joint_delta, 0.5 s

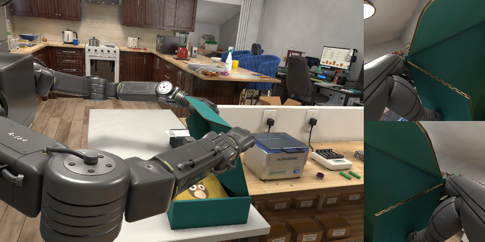R joints 85 50 -92 91 113 -5 -13, 653 -110 1012, 39 57 -72, 66 37 65, 51, tips 10 7 104, 17 71 105, 3 71 105, -11 67 102, -23 69 92. L joints 65 46 -62 83 116 -24 -31, 664 133 1011, 35 -60 -72, -63 42 -65, 54, tips 10 -6 105, 18 -72 107, 3 -74 105, -10 -75 102, -23 -74 92. Torso joints 670. Base. Camera 310 -720 1302, 28 91 -31, 96 -27 9

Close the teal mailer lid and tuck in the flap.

R501500496501499504502500t503500500i500500500m500500500r500501500l500500500 L500500499503498504503463t504477497i499509498m500507499r500505500l500503500 B500500500
